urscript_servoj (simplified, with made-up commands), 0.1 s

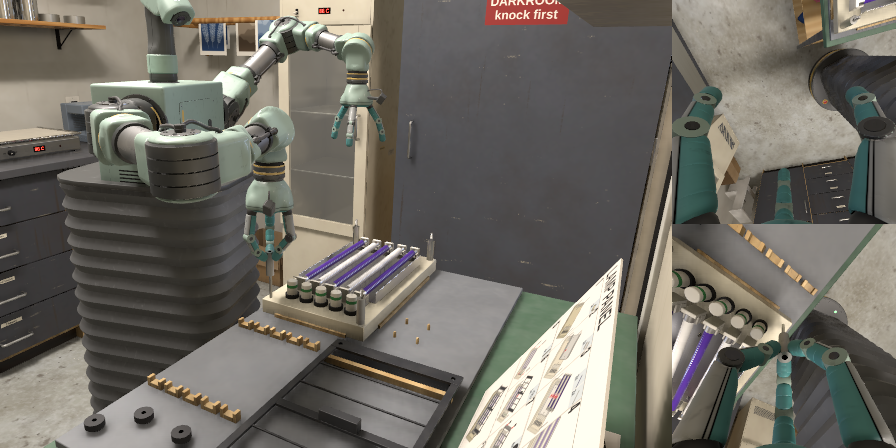R joints 89 46 -87 138 -126 114 64, 340 -183 988, 0 -3 -100, -98 17 0, 10, tips 0 -13 146, 12 7 146, -11 6 146. L joints -20 126 24 112 -86 93 -85, 393 377 1141, 0 0 -100, 0 -100 0, 142, tips 0 82 147, 71 -41 147, -71 -41 147. Torso joints 394. Base. Camera 685 -1093 1359, -22 93 -30, 97 23 2
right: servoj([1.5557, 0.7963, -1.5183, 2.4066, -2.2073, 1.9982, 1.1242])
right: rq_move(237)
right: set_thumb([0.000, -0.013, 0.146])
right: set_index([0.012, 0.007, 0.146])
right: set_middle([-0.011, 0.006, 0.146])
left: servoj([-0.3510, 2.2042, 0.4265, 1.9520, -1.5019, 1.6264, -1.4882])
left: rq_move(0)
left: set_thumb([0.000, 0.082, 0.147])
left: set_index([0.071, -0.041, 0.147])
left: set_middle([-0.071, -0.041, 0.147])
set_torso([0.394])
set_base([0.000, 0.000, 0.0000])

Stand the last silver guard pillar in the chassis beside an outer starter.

right: servoj([1.5425, 0.7932, -1.5273, 2.4056, -2.2230, 1.9905, 1.1304])
right: rq_move(255)
right: set_thumb([0.001, -0.004, 0.142])
right: set_index([-0.001, -0.001, 0.139])
right: set_middle([0.000, 0.001, 0.140])
set_base([0.000, 0.000, -0.0007])
